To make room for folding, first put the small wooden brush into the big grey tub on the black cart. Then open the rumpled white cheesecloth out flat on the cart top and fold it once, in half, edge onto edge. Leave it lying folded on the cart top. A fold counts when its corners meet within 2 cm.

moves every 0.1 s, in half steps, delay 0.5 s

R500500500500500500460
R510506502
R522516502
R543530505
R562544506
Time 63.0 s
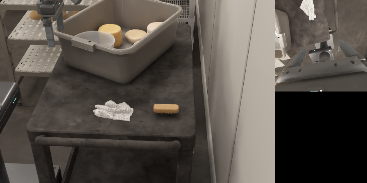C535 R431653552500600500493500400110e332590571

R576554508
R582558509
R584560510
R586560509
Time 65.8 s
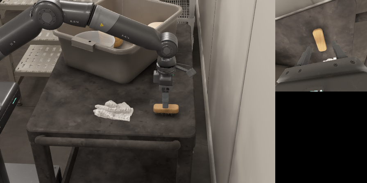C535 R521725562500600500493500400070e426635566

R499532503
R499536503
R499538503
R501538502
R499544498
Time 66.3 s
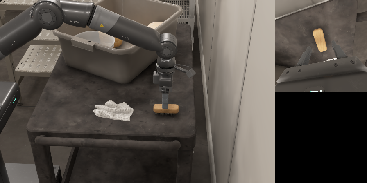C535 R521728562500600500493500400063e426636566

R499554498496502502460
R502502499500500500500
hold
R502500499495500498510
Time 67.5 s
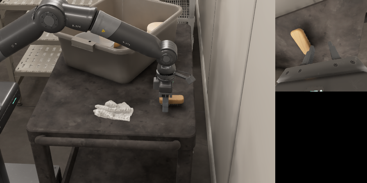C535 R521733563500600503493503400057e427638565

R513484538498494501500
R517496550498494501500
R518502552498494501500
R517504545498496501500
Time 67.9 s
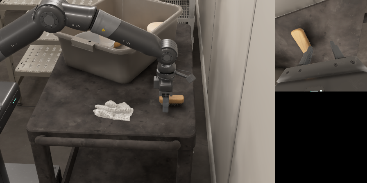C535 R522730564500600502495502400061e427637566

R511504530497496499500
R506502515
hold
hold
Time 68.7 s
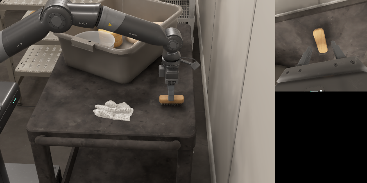C535 R527729578500600499501499400066e430642574

R502534499500502500500
R501532502
R500528500
R499516498
hold
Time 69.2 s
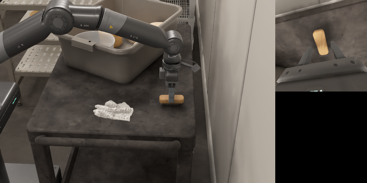C535 R527733578500600500499500400062e431645573

hold
R500500500500500500460
R500500500500500500460
R500500500500500500460
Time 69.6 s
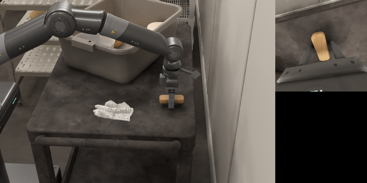C535 R527739578500600500498500400062e433647574

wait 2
R500498500500500500460
R500498500500500500460
R500500500500500500460
hold
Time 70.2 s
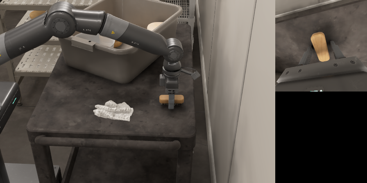C535 R527739578500600500498500400058e433647574

hold
hold
hold
R500482500500502500500
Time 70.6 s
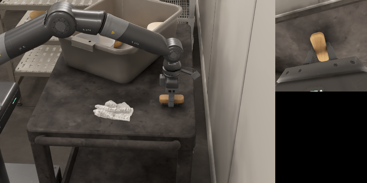C535 R527739578500600500498500400035e433647574

R498462501500506500500
R496434505500510500500
R491416509500512500500
R485402519500514500500
R476402528500514500500
R470402534500514500500
R468404535500516500500
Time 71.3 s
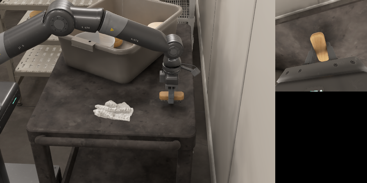C535 R527732578499600500494500400035e431644574

R467406535500516500500
R465408541500516500500
R457418547500516500500
R449430558501516502500
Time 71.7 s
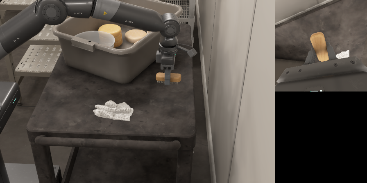C535 R522711584500600500484500401035e424633577

R441446564501516502500
R434462573500518500500
R430480577500516500500
R429492580500516500500
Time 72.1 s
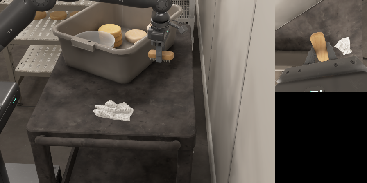C535 R514692592500600500472500404035e415623581

R431500579501514502500
R429500580500514500500
R430506577500516500500
R430512577500516500500
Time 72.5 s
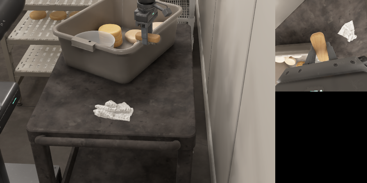C535 R501684607500600500461500408035e403613587

R440534567501514502500
R452556554500510500500
R470580534
R484590517500502500500
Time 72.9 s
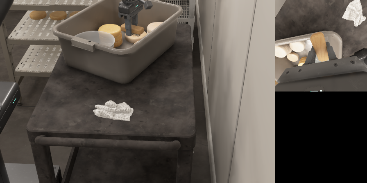C535 R486684624501600500450500413035e392607592

R496596505
R498594501
R501596497
R502594499
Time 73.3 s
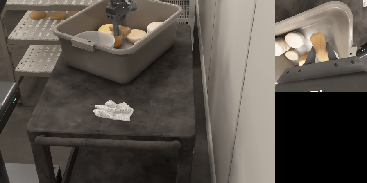C535 R475695636500600499444500417035e388606596

R500586500
R500576500
R500558500
R500542500
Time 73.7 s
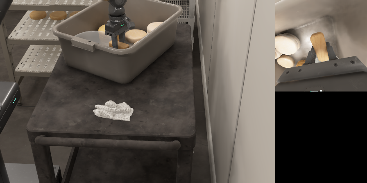C535 R474716636500600499444499417035e394610599

R500532500
R499526498
R500516500
hold
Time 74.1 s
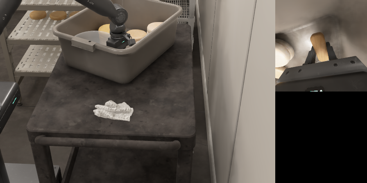C535 R475733636500600499444499417035e400616602

R500502500
hold
R500502500500500500523
hold
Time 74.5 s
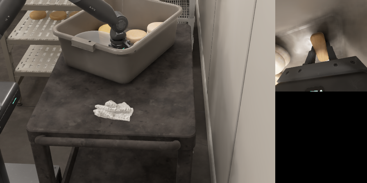C535 R475738636500600500444500417035e402618603

hold
hold
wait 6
R499496498
R499480498
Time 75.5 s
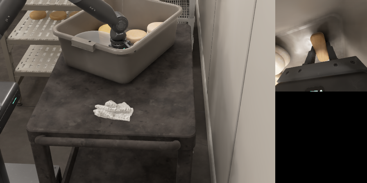C535 R475739636500600500444500417046e403618603

R500458500
R501432502
R500412500
R500398500
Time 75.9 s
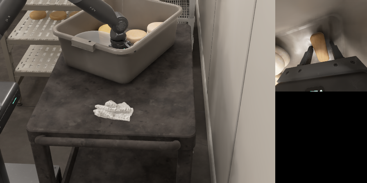C535 R475738636500600500444500417058e403618603

R500392500
R498390501
R499388498
R499392489
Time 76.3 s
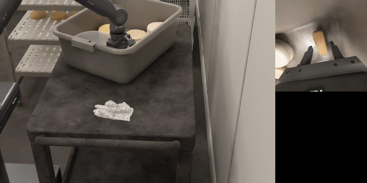C535 R475725636500600500444500417058e397613601

R500398475500498500509
R504422446500492500500
R505448419500486500500
R505478398501482502500
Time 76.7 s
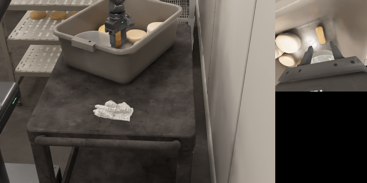C535 R474702636500600500444500417058e389606597

R504496392501482502500
R505504389500482500500
R505506389498482501500
R505508389498482501500
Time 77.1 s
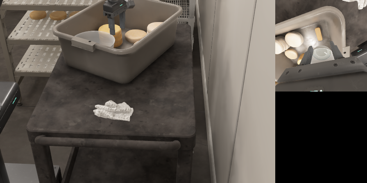C535 R475685626501600500448500414058e384602590

R504514392500482500500
R500528396500480500500
R498546402500478500500
R495566417499478498500
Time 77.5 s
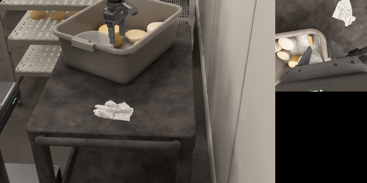C535 R476685602500600500461500408067e381599582

R493582434499480498500
R489596454498480501500
R486602464498480501500
R484602474500482500500
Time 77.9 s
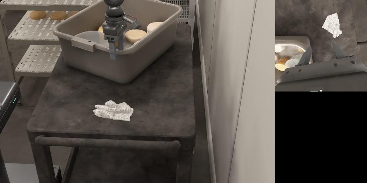C535 R477691580500600500475500403067e382599575

R485594481500484500500
R490572485500488500500
R493546490500492500500
R497522495
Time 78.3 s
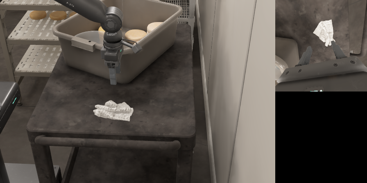C535 R474711569500600500490500401067e387602572

hold
hold
hold
R507510501
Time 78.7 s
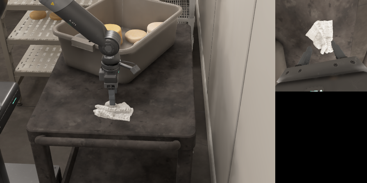C535 R472726565500600500499500400067e394605570

R516522501
R522534500
R522538500499500498500
R515538499
R507532501
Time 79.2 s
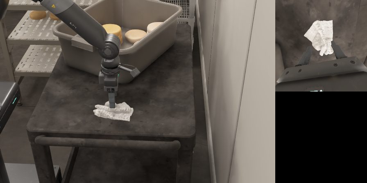C535 R472728565500600500499500400067e395606570

R503528501
R501524502500500500540
R501514506500500500540
R499506512500500500540
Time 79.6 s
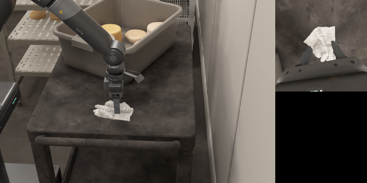C535 R477736565500600500499500400067e402610570

R499506519500500500540
R499506519500500500533
R498506517
R498506514
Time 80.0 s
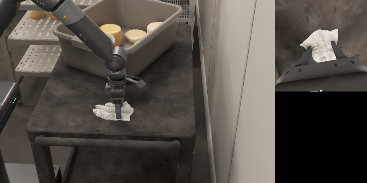C535 R477740565500600500499500400067e404612570

R498506510
hold
hold
hold
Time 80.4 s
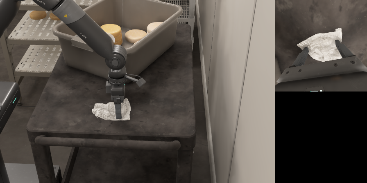C535 R477740569501600500499500400103e404612572

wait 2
R499492503
R496476502500500500490
R486462498500500500490
R472456499500500500467
R461458498
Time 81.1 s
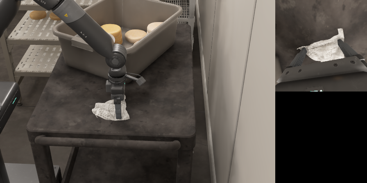C535 R477740570501600500499500400108e404612572

R458464497
R462472497
R472478499
R486488498
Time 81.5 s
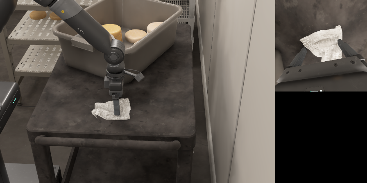C535 R474733570501600500499500400109e398608572

R496496500
hold
hold
R498508501500514500472
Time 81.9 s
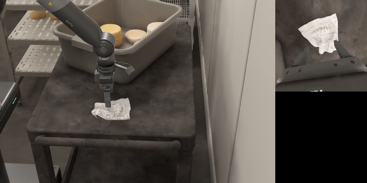C535 R466727570501600500499500400076e390603572

R496518505500526500500
R494522505500532500500
R494522505500534500500
R496522505500534500500
R496524505500530500500
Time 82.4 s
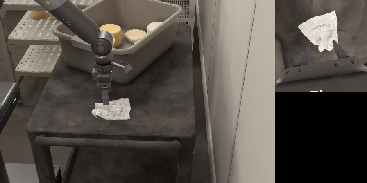C535 R466727570501600500498500400076e389603572

R496526502500520500500
R498530501500510500500
R498530501
R499528503500500500534
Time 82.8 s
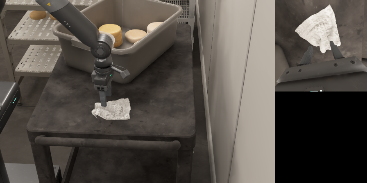C535 R465731571500600500474500403050e392604575

R504516507
R506506515500496500500
R507502519500494500500
R507502517
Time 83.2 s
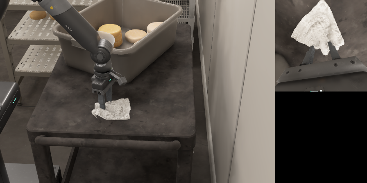C535 R464738571500600500462500408048e395606576

R504502512500498500500
hold
hold
hold
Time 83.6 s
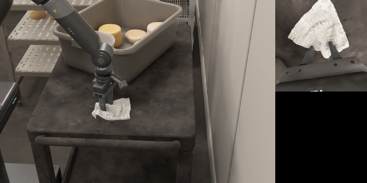C535 R465740573500600500464500407060e397607577

R522502500
R547502500
R572502501
R589502501
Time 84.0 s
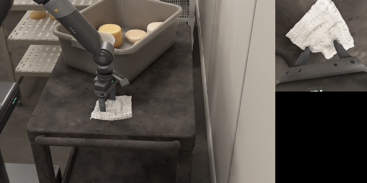C535 R466740575500600500465500406082e397608577

R596502502
R594502503
R578502502
R557502502
R531502499
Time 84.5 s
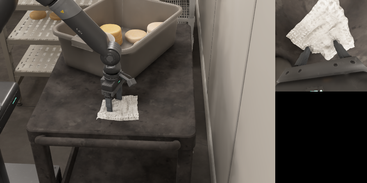C535 R477740575500600500465500406082e405613577

hold
hold
hold
hold
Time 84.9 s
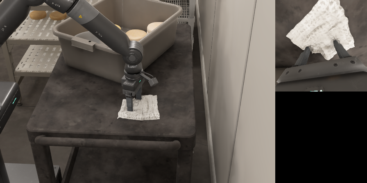C535 R495740576500600500465500406082e415622578

R502486499
R503472496500500500490
R510464488500508500478
R517468480500518500500
R525476474500526500500
